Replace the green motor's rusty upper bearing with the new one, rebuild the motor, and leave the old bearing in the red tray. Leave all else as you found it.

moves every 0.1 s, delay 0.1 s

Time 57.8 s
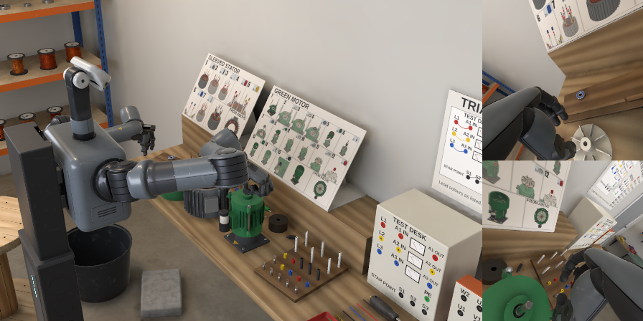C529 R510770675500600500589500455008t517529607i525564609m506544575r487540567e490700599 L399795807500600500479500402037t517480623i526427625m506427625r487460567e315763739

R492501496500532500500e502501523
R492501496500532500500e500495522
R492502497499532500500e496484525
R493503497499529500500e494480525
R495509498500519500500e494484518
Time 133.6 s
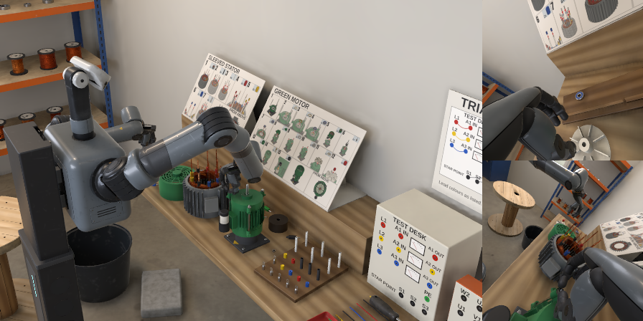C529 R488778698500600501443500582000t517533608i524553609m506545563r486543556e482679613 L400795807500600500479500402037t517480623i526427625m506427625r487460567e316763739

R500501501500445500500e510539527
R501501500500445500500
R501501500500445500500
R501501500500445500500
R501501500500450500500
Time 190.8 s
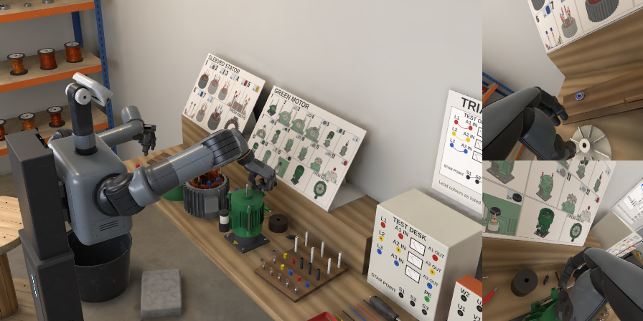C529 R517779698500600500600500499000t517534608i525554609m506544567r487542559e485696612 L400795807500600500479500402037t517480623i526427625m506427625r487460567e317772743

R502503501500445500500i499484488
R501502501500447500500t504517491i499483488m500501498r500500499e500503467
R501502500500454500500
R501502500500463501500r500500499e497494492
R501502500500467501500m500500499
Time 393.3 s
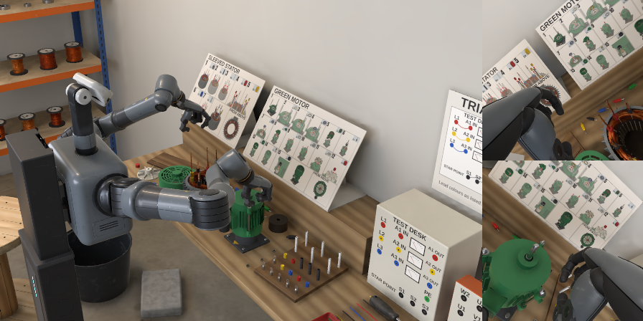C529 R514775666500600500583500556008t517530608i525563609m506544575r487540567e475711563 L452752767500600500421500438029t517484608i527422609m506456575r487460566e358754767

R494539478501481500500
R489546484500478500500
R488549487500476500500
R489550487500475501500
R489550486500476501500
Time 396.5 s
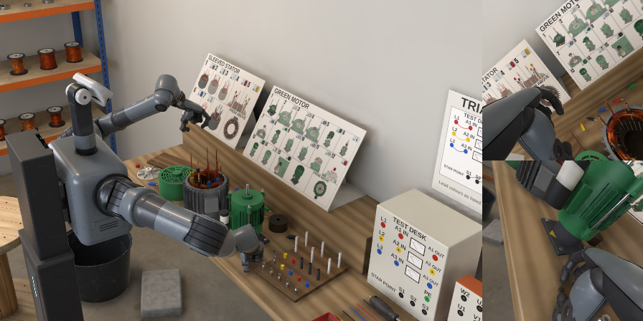C529 R504825652500600500529500596007t518530607i525563609m506544575r487540567e475727559 L452752767500600500421500438029t517484608i527422609m506456575r487460566e358754767

Ri500496500
Rt500502500i500496500
Ri500496501
Rt500502501i500496501
Rt500503501i500496501
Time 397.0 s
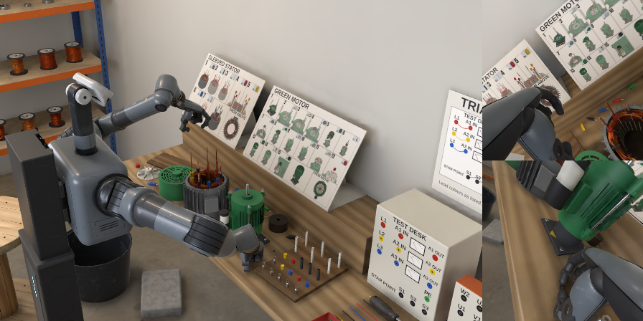C529 R504825652500600500529500596000t518534607i525556609m506544575r487540567e475727559 L452752767500600500421500438029t517484608i527422609m506456575r487460566e358754767

Rt500499500i500499500
Rt500501499i500498499m500500499r500500499
Rt500502498i500497497m500500497r500500497
Rt501504499i500496498
Rm500500497r500500497
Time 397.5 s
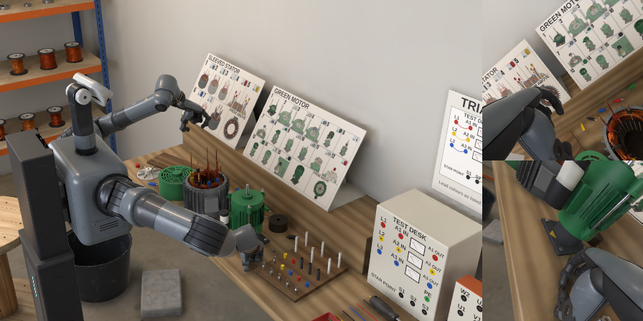C529 R504825652500600500529500596000t517534607i525555608m506544573r487540565e475727559 L452752767500600500421500438029t517484608i527422609m506456575r487460566e358754767

Rm500500497r500500497
R500500499t501504498m500500497
R500498499
R500496500t500505498i499495497m500500497r500501498
R500494500
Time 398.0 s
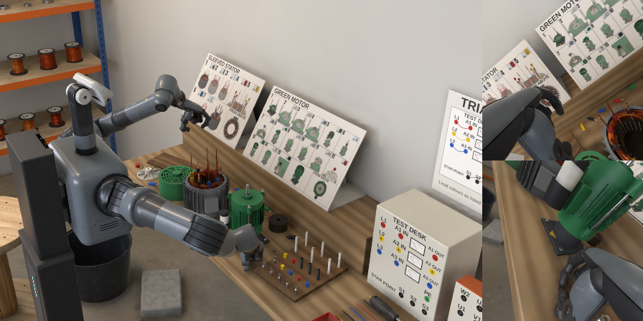C529 R504824652500600500529500596000t518535607i525555609m506544569r487540561e475726559 L453752767500600500421500438029t517484608i527422609m506456575r487460566e358754767

R500492500t501506498i500494497m500500497r500501498e500491501
R500490500
R500489501t502507497i500493496m500501498r500501498
R500490500
R500490500
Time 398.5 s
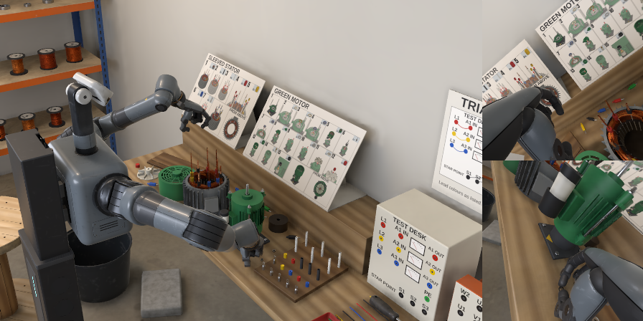C529 R505819652500600500529500596000t517535607i525555609m506545565r487542558e474722559 L453752767500600500421500438029t517484608i527422609m506456575r487460566e358754767

R500493500m500500498r500501498
hold
hold
hold
R500477499500501500500
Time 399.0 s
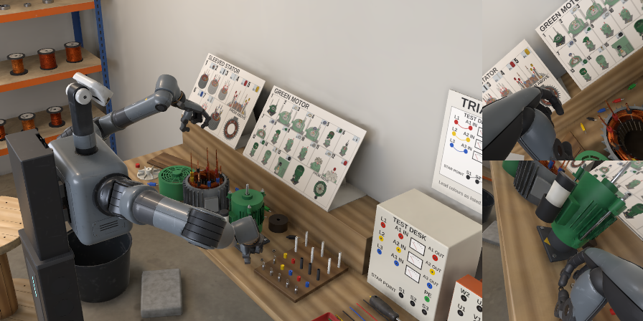C529 R505817652500600500529500596000t517535607i525555609m506545563r486543556e474721558 L453752767500600500421500438029t517484608i527422609m506456575r487460566e358754767

R501454499500502500500
R500445500500503500500
R498446501
R499446501499502500500
R501447500499503500500
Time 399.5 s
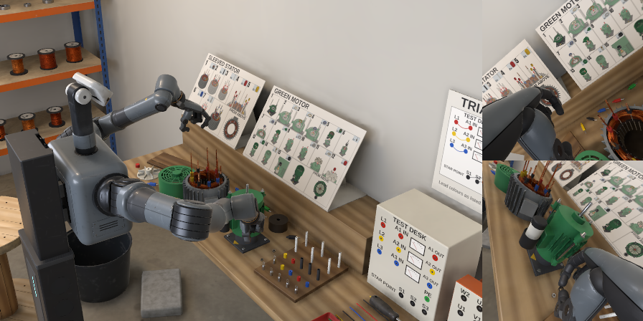C529 R504791652500600500533500594000t517535607i525555609m506545563r486543556e465710552 L452752767500600500421500438029t517484608i527422609m506456575r487460566e358754767

R501446501500503500500
R501448505500503500500
R505462520500503500500
R510478537500503501500
R514492549499503501500
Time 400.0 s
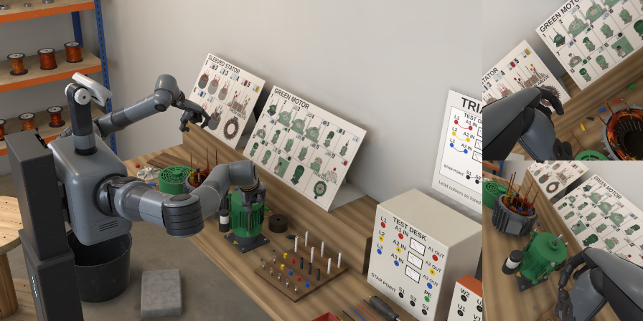C529 R506768660500600500538500592000t517535607i525555609m506545563r486543556e466706555 L452752767500600500421500438029t517484608i527422609m506456575r487460566e358754767

R515498553500503500500e537500543
R513500552500503499500
R513499552500503499500
R513500552501503500500
R513502549501502499500
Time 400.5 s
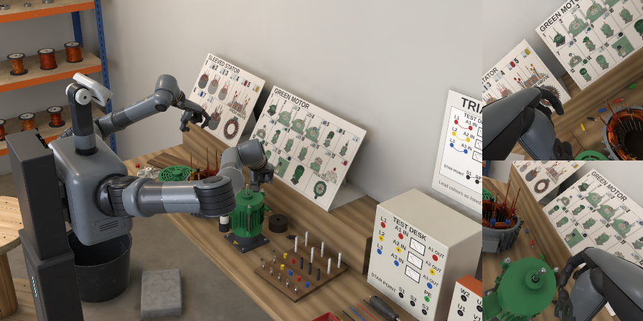C529 R514767688499600499543501590000t517535607i525555609m506545563r486543556e484707579 L452752767500600500421500438029t517484608i527422609m506456575r487460566e358754767

R510508536501502499500
R506514521
R503514508
R501510501
R500505499
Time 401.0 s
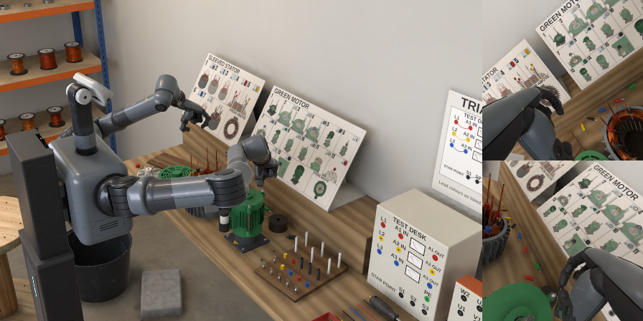C529 R517772699500600500545500589000t517535607i525555609m506545563r486543556e488711590 L452752767500600500421500438029t517484608i527422609m506456575r487460566e358754767

hold
hold
hold
R501503499t502508497i499492495
R501506499t502509496i499491494
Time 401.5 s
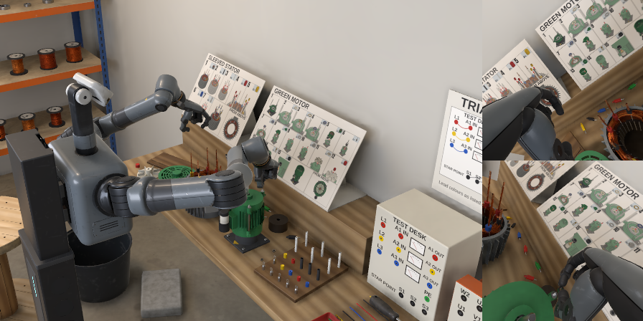C529 R517773699500600500545500589000t517535607i525555609m506545563r486543556e488711590 L452752767500600500421500438029t517484608i527422609m506456575r487460566e358754767

R501508500i499490494
R500507500e500499502
R500505500
R499502500
R500502500
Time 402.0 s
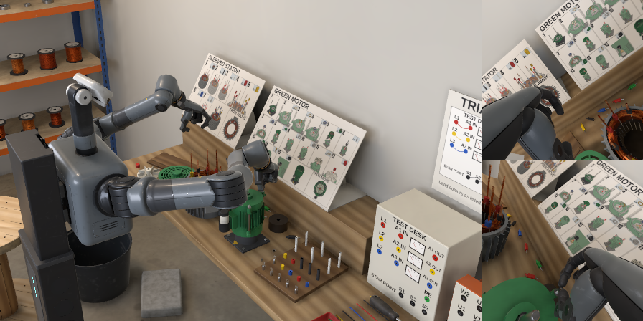C529 R517776699500600500545500589000t517535607i525555609m506545563r486543556e488712590 L452752767500600500421500438029t517484608i527422609m506456575r487460566e358755767

R500502500
R500502500500502500500
R500501501500504500500
R501500500500506500500
R502500499500508500500
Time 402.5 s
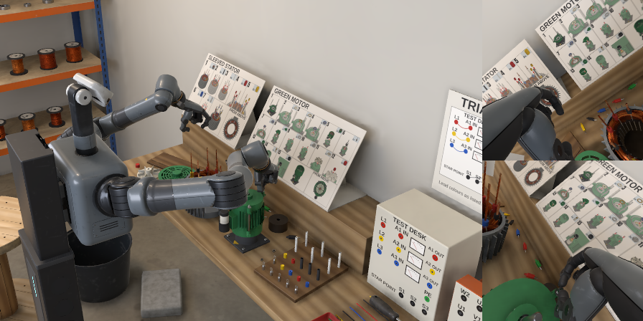C529 R517777699500600500550500587000t517534608i525555609m506545563r486543556e488712591 L452752767500600500421500438029t517484608i527422609m506456575r487460566e358755767

R501500498500511500500
R500500497500512500500
R499500498500513500500
R498500499499515500500
R497500500500516500500
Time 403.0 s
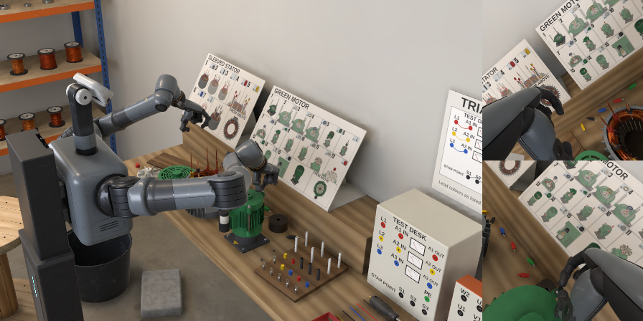C529 R517777699500600500568500573000t517535608i525555609m506545563r486543556e489713592 L452752767500600500421500438029t517484608i527422609m506456575r487460566e358755767

R497500501500517500500
R498500501500518500500
R499500502500519500500e502498514
R500500501500520499500
R501500500499521499500
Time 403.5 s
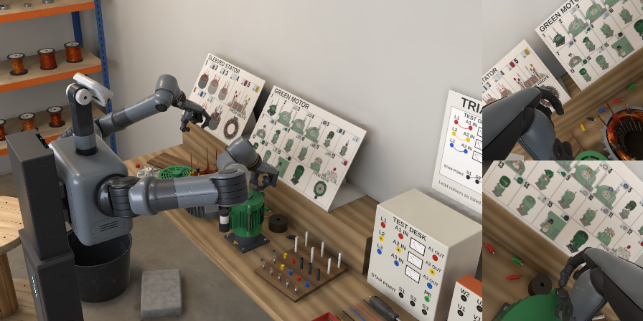C529 R517777698500600500589500545000t517535608i525555609m506545563r486543556e490713597 L453752767500600500421500438029t517484608i527422609m506456575r487460566e358754767

R501501498499523500500
R500501497500524500500
R499501497500524500500
R499501497499525500500e500498521
R498502498499526500500
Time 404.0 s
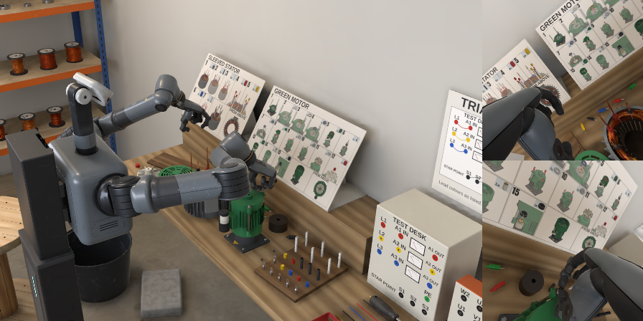C529 R517777698500600500600500503000t517535608i525555609m506545563r486543556e490713607 L452752768500600500421500438029t517484608i527422609m506456575r487460566e358754767

R498502499500527500500
R498502500500528500500
R498502501499529500500e497504527
R499502502499529500500t503510495
R500502502500530500500e494502530
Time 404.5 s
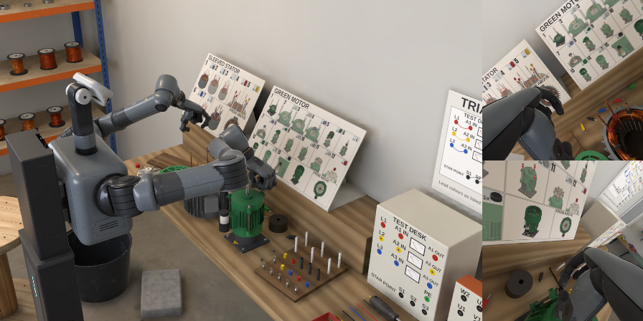C529 R517777698501600500587499451000t517535608i525555609m506545563r486543556e489715621 L452752767500600500421500438029t517484608i527422609m506456575r487460566e358754767

R500503502500531501500e491494529
R501503502500532501500e487485531
R501503501500533500500e485484532
R501503501500533500500e484487532
R500503501499535500500e481490532
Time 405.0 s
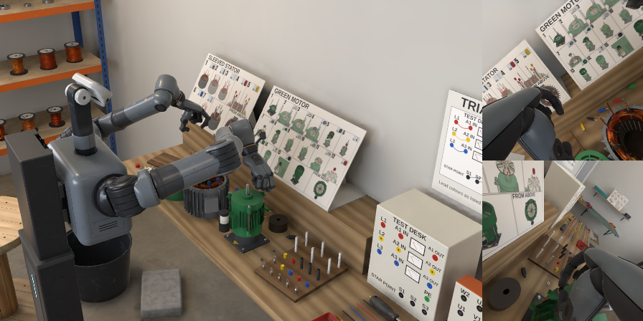C529 R516778698500600500545500410000t517534607i525554609m506545563r486543556e482709636 L452752767500600500421500438029t517484608i527422609m506456575r487460566e358754767

R499502501500533500500e482493530
R500502501500521500500
hold
hold
hold
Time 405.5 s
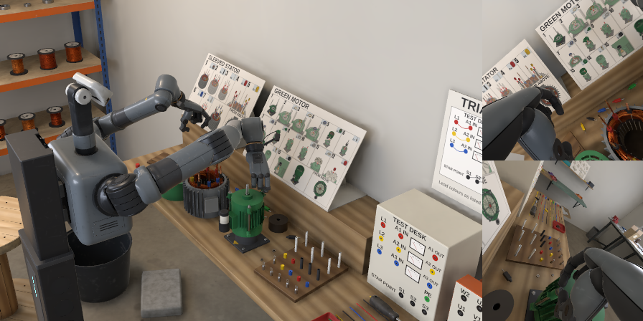C529 R516777698501600499514499401000t517534607i525554609m506545563r486543556e477708644 L452752767500600500421500438029t517484608i527422609m506456575r487460566e358754767

R500500501t503511495i499490494e498497501
R501499501t504512494i499489493e495493502
R501498500e496493503
R501497500e497494502
Rt504513494
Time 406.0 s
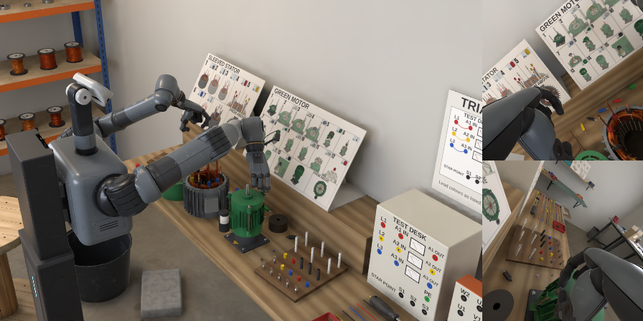C529 R516777698500600499514499401000t517535608i525554609m506545563r486543556e476705645 L452752767500600500421500438029t517484608i527422609m506456575r487460566e358754767

hold
hold
Rt502506497i500494496
R500498499501499500500t500499500i500500499e497493501
R500498499501498500500i500501500e496491500
R500498499500498500500t500498499i500502500e496494502
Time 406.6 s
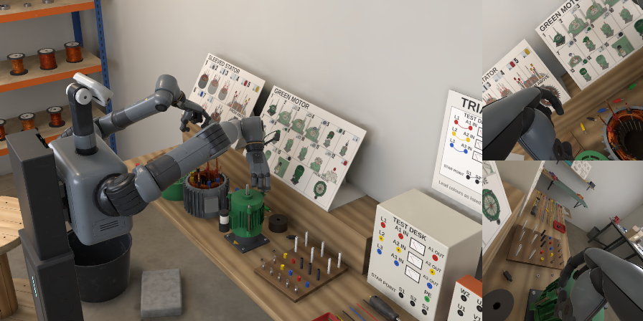C529 R516777698500600500516500401000t517534608i525554609m506545563r486543556e475703646 L453752767500600500421500438029t517484608i527422609m506456575r487460566e358754767

R500500500500498500500t500497500i500503501
R501500500500495500500t500497500i500504500
R502500499500478500500t500498500i500505500m500499505r500498504
R501501499500460500500m500498507r500498506
R501501499500452501500m500498508r500498508
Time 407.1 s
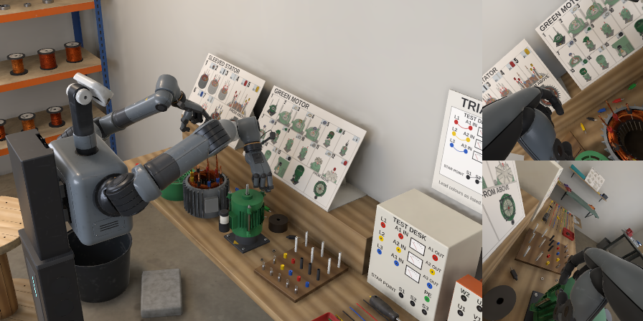C529 R517777698500600500546500411004t517531608i525560609m506543567r487541560e476698641 L453752768500600500421500438029t517484608i527422609m506456575r487460566e358755767

R501500499500449501500t500501500m500500506
R502500500501449500500t500501500m500501505r500500504
R502501500501450500500
R501500501501450501500e507491457
R501500501501450501500r500500501
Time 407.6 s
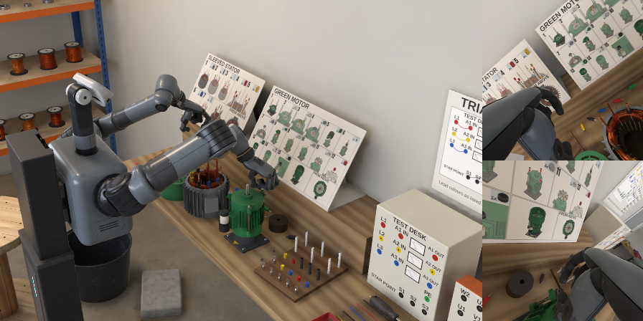C529 R517777698500600499599500486004t517532608i525561610m506544574r487541566e480690620 L453752767500600500421500438029t517484608i527422609m506456575r487460566e358755767

R501500501501450500500e506500457
R501500501501449500500
R502501501501450501500
R502501500501452501500e501504474
R503500501501459501500
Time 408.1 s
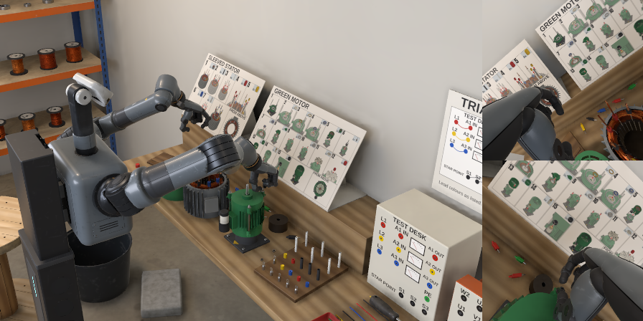C529 R517778699500600499576500565004t517532608i525561610m506544575r487540567e482692603 L453752767500600500421500438029t517484608i527422609m506456575r487460566e358755767

R502499501501467501500
R501500501500472500500
R501500502500472500500e507515495
R500501502500470500500e514533489
R500501500500469500500e516543488
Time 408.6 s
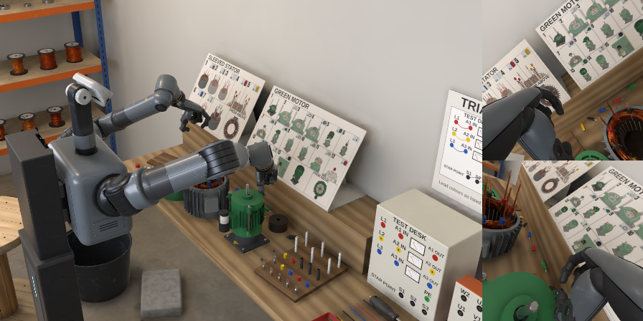C529 R517778700500600500521500598004t517532608i525561610m506544575r487540567e485698598 L452752767500600500421500438029t517484608i527422609m506456575r487460566e358755767

R500501500500467500500e514544494
R499500500500461501500e513546506
R498500501501454501500
R499500501501451500500
R499500502500449500500
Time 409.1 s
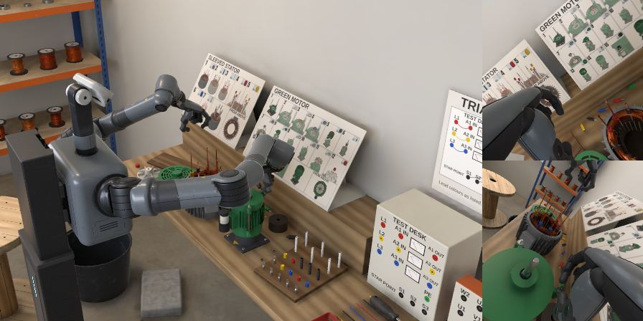C529 R517778699500600500448500585004t517532608i525561610m506544575r487540567e491720604 L453752767500600500421500438029t517484608i527422609m506456575r487460566e358755767

R498500502500449500500e498514556
R497500501500452500500
R498498501500469500500
hold
R500499499499498499500
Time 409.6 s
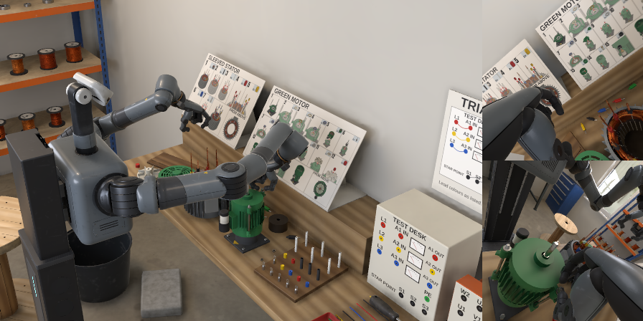C529 R516778700499600501407499537004t517532608i525561610m506544575r487540567e489725624 L452752768500600500421500438029t517484608i527422609m506456575r487460566e358754767

hold
Rt500503500i500496500
R500500501499501499500t500505500i499494500
R500500501
R500499500500502500500t500499499i499494499
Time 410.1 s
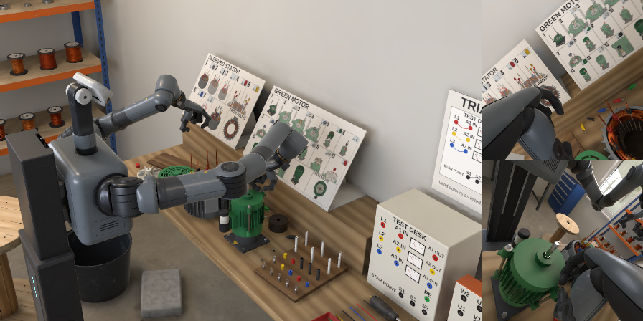C529 R516778699500600500407500538000t517534608i525556610m506544575r487540567e489724624 L453752767500600500421500438029t517484608i527422609m506456575r487460566e358754767

Rt500499499i500498499
R500500500500502500500t501503498i500496497m500500499r500500499
Rm500500497r500500497
R501501500500502500500t501504499i500496498
R500501500500505500500t501504499m500500497r500500497
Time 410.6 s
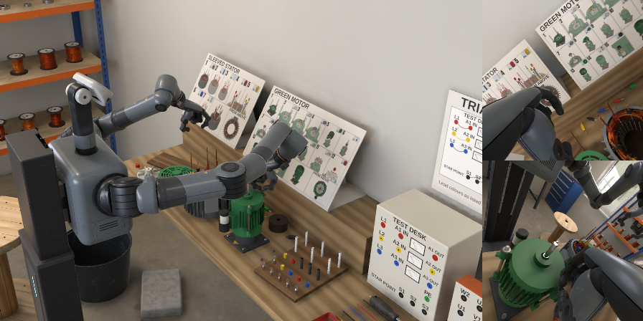C529 R516778700500600500408500540000t517534607i525555609m506544573r487541565e489724623 L452752767500600500421500438029t517484608i527422609m506456575r487460566e358754767

R501501500500522499500t501505498i500495497m500500497r500500497e505494473
R502501500500540499500t501506498i500494497m500500497r500500497
R502501499500549500500m500500497r500500497e503485448
R502501499500550501500t501507497i500493496m500500497r500500497
R501501499500547500500t501508497i499492495m500500497
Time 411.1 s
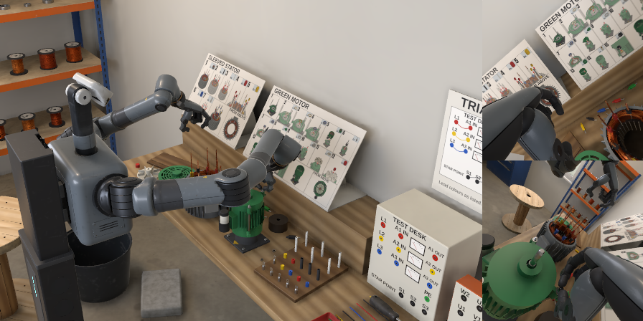C529 R517778700501600499446501584000t517534607i525555609m506544568r487541560e491720607 L452752767500600500421500438029t517484608i527422609m506456575r487460566e358754767

R501501499500544500500m500500497r500501498e493474472
R501502499500542500500t501509496i499491494m500501498e491468483
R501502499500538500500m500501498r500501499
R501501498500536500500
R500501499500535500500r500501499e496491495
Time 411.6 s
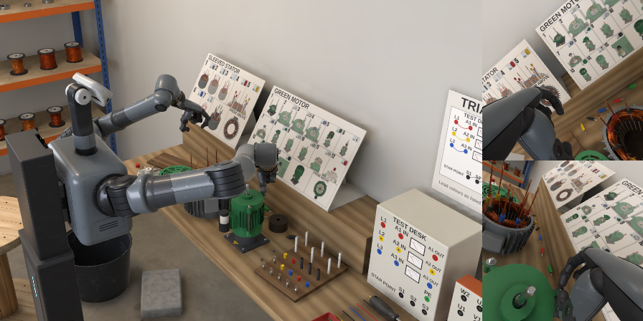C529 R517778699500600499527501596000t517534607i525555609m506545564r487542558e487705594 L452752767500600500421500438029t517484608i527422609m506456575r487460566e358754767

R500501499500537499500
R500501499500539499500
R500501498500543499500
R500501498500548499500
R500501498500550499500
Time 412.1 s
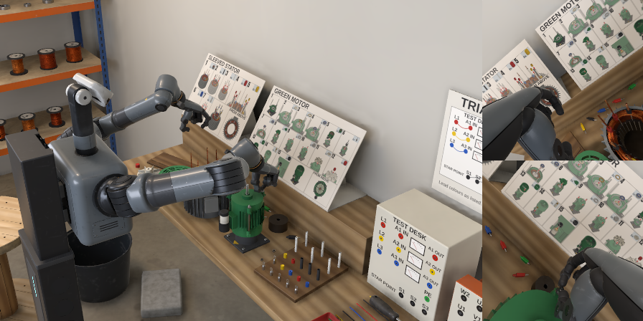C529 R517778699499600500586501551000t517534607i525555609m506545564r486543557e488705598 L452752767500600500421500438029t517484608i527422609m506456575r487460566e358755767

R500501499500551499500e502500538
R499502499499552499500
R499502499499551500500e497501547
R499502499499551500500
R499502499499551500500
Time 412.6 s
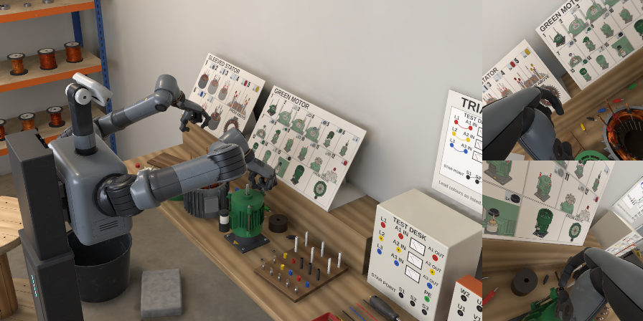C529 R517778698500600501592501461000t516534607i525555609m506545564r486543557e487706619 L452752767500600500421500438029t517484608i527422609m506456575r487460566e358754767

R499502499498552500500e491512542
R498502499498551500500e485503545
R498502500498551500500e477493547
R498502500499547500500e474491544
R499501500499530500500
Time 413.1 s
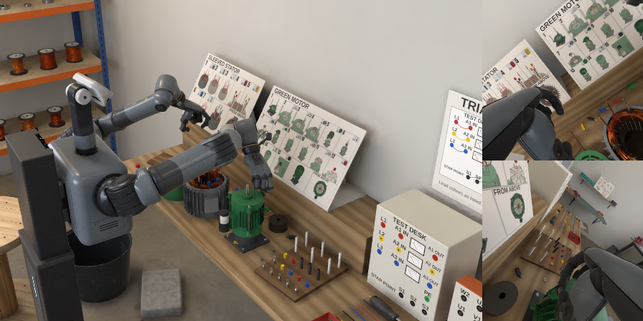C529 R516778698500600500524500403000t516534607i525555609m506545564r486543557e478706642 L452752767500600500421500438029t517484608i527422609m506456575r487460566e358754767

R500501500499512500500
R500501499500502500500
hold
hold
Rt502507497i499493496e497496503
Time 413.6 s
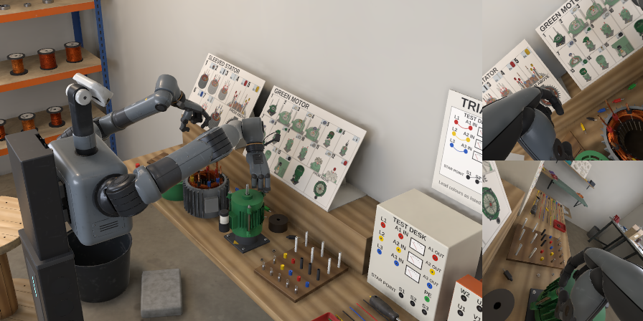C529 R516778698500600500514500401000t516534607i525555609m506545564r486543557e477706644 L452752767500600500421500438029t517484608i527422609m506456575r487460566e358755767

R500501499500499500500t501502499i500498499
R500501499500498500500t500499500i500501500e496493503
R500501499499498500500t500498500i500502500e496495503
R500501500499498500500t500498500i500503500e497497502
R500501500500495500500t500497500i500503500
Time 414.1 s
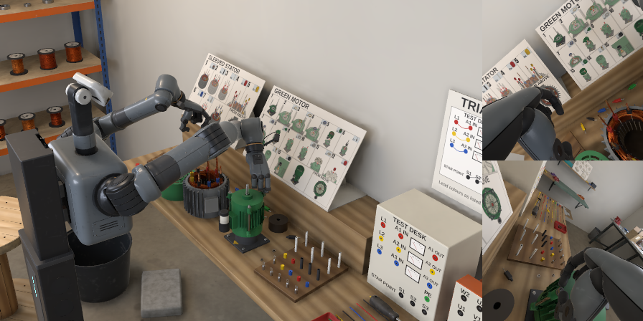C529 R516778698500600500517500401002t516532607i525556609m506545564r486543557e475704646 L452752767500600500421500438029t517484608i527422609m506456575r487460566e358754767

R501500500500478500500t500497500i500503500
R502500499500460500500t500499500i500504500m500499503r500499502
R502499498501451501500t500501500m500500506r500499505
R501499499501450501500m500500506r500498506
R501499500501450500500t501501500m500500506r500499505
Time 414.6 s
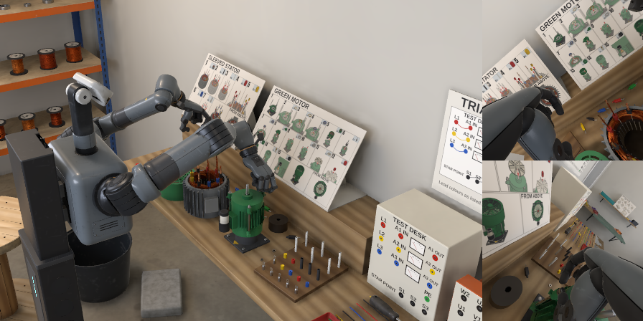C529 R517778698500600500576500435005t516531607i525561609m506544569r487541561e478695633 L452752767500600500421500438029t517484608i527422609m506456575r487460566e358754767

R502500500500450500500r500499504
R502500501500449500500m500499503r500500503e507491457
R501500501501449500500m500500502
R501499501501449501500e505499456
R501500500501450501500m500500501r500500501
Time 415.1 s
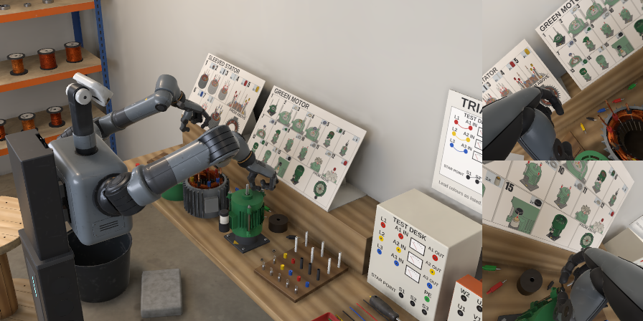C529 R517778698500600499597500523005t517531607i525561609m506544574r487541566e482691611 L452752767500600500421500438029t517484608i527422609m506456575r487460566e358754767

R502499501501450501500m500500501e503505465
R502500501501451501500
R502499501501459500500e499499487
R502500501501467501500
R502499502501471501500
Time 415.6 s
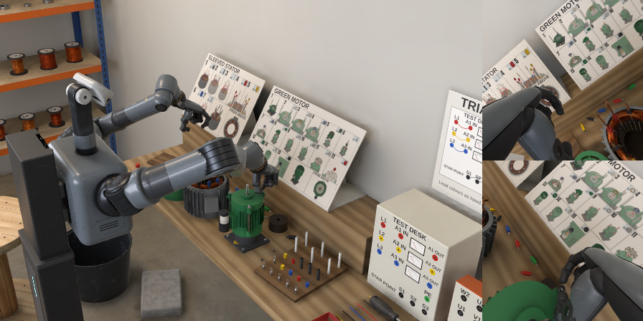C529 R517778699500600499554500584004t517531607i525561609m506544575r487540566e482692600 L453752767500600500421500438029t517484608i527422609m506456575r487460566e358754767

R501500502500471500500e507517493
R500500501500470500500e514535487
R500501500500469500500e516544489
R500500500500467500500t500500501e515547496
R499500500500460500500
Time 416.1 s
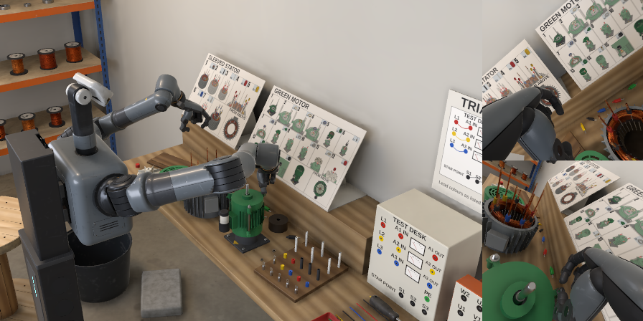C529 R517778699500600499496501600005t517531607i525561609m506544575r487540566e488708596 L453752767500600500421500438029t517484608i527422609m506456575r487460566e358754767

R499500501501454501500
R498499502501450501500
R498499502500449500500
R498499501500449500500
R498500501500454500500
